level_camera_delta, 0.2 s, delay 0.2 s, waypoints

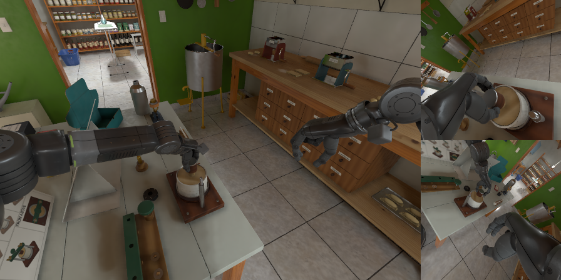R 254 350 366, 0 100 1, -77 -1 64, 29, tips 15 25 125, 24 69 126, 6 69 125, -10 40 66, -21 39 59. L -71 504 498, 0 100 1, -33 1 -94, 36, tips 15 -21 124, 23 -73 125, 6 -72 125, -10 -43 56, -22 -42 51. Base. Camera 664, 0 62 78, 100 0 0

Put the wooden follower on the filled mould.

R500500500499500499501t500500500m500500500r500500500l500500500 L500511499499500501485t501484497i499509498m500507498r500501500l501500500 B500500500
